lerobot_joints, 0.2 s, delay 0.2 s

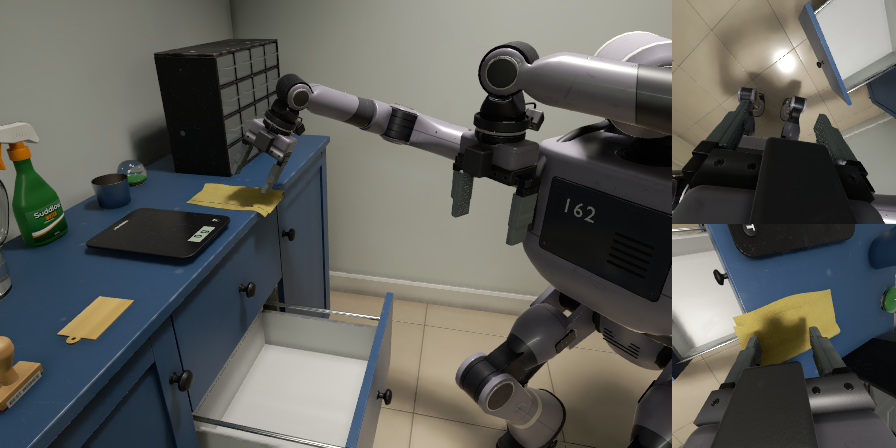R joints 111 60 -90 63 78 -84 -39, 570 -542 856, 45 -20 -87, 55 -71 45, 70. L joints 134 -3 -104 64 -44 97 -116, 402 -33 919, 0 0 -100, 0 -100 0, 94. Torso joints 93. Camera 885 365 1210, -45 -77 -45, -86 51 -2
{"right_j1.pos": 111.4, "right_j2.pos": 59.6, "right_j3.pos": -90.4, "right_j4.pos": 62.9, "right_j5.pos": 78.4, "right_j6.pos": -84.3, "right_j7.pos": -39.1, "right_grip.pos": 74, "left_j1.pos": 134.2, "left_j2.pos": -2.9, "left_j3.pos": -103.6, "left_j4.pos": 63.6, "left_j5.pos": -44.0, "left_j6.pos": 97.3, "left_j7.pos": -115.9, "left_grip.pos": 100, "t1.pos": 93.0}

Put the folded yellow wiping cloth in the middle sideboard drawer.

{"right_j1.pos": 112.5, "right_j2.pos": 62.8, "right_j3.pos": -94.5, "right_j4.pos": 80.8, "right_j5.pos": 64.5, "right_j6.pos": -87.1, "right_j7.pos": -31.1, "right_grip.pos": 74, "left_j1.pos": 134.2, "left_j2.pos": -2.9, "left_j3.pos": -103.6, "left_j4.pos": 63.6, "left_j5.pos": -44.0, "left_j6.pos": 97.3, "left_j7.pos": -115.9, "left_grip.pos": 100, "t1.pos": 93.0}
